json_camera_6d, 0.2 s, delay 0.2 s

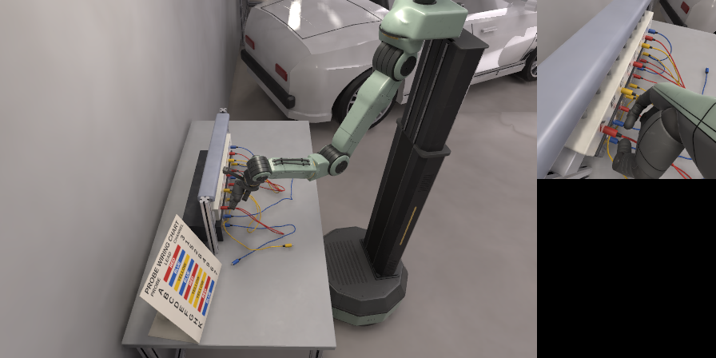R -141 101 1335, -41 83 37, 2 -40 92, 9, tips 23 36 129, 26 74 131, 8 53 79, -14 50 70. Base. Camera 1977, -1 -73 -68
{"arm": {"position": [-0.141, 0.101, 1.335], "rotation": [-0.912, -0.383, -0.147, 0.018, -0.396, 0.918], "gripper": 0.009, "thumb": [0.023, 0.036, 0.129], "index": [0.026, 0.074, 0.131], "middle": [0.008, 0.053, 0.079], "ring": [-0.014, 0.050, 0.070]}, "base": [0.000, 0.000, 0.000]}

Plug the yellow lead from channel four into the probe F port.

{"arm": {"position": [-0.126, 0.082, 1.309], "rotation": [-0.934, -0.037, -0.354, -0.318, -0.361, 0.877], "gripper": 0.014, "thumb": [0.023, 0.033, 0.129], "index": [0.024, 0.079, 0.130], "middle": [0.008, 0.053, 0.088], "ring": [-0.014, 0.048, 0.079]}, "base": [0.000, 0.000, 0.000]}
